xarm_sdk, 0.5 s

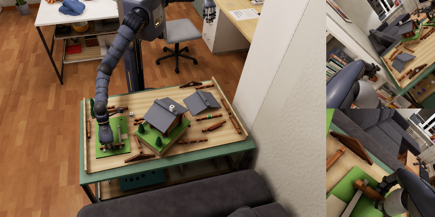R 197 -773 47, 2 -2 -100, 63 -78 3, 9, tips 15 34 124, 24 59 125, 6 58 126, -10 43 56, -22 42 51. L 389 190 379, 13 -22 -97, -48 84 -26, 96, tips 15 12 123, 21 -106 124, 4 -106 125, -13 -107 122, -28 -104 102. Base. Camera 761 -1305 1144, -28 61 -74, 91 42 -1
right.set_servo_cartesian([197.3, -772.7, 47.2, 178.5, -0.5, 39.2])
right.set_gripper_position(80)
right.move_thumb(15.2, 34.0, 124.2)
right.move_index(23.8, 58.6, 125.3)
right.move_middle(5.6, 57.7, 125.5)
right.move_ring(-10.4, 43.3, 55.5)
right.move_little(-22.1, 42.2, 51.1)
left.set_servo_cartesian([389.0, 190.1, 379.4, -165.0, 0.1, -150.5])
left.set_gripper_position(850)
left.move_thumb(15.1, 12.0, 123.1)
left.move_index(21.1, -105.7, 124.2)
left.move_middle(4.0, -106.2, 125.3)
left.move_ring(-12.5, -106.9, 121.5)
left.move_little(-28.1, -104.4, 102.2)
base.move(0.0, 0.0, 0.0)

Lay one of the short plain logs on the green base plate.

right.set_servo_cartesian([195.6, -771.9, 58.0, 178.6, -0.5, 39.1])
right.set_gripper_position(177)
right.move_thumb(15.1, 28.8, 124.1)
right.move_index(23.7, 65.0, 125.2)
right.move_middle(5.6, 65.2, 125.5)
right.move_ring(-9.9, 40.8, 58.0)
right.move_little(-21.6, 40.7, 54.1)
left.set_servo_cartesian([388.8, 189.9, 379.5, -165.0, 0.1, -150.5])
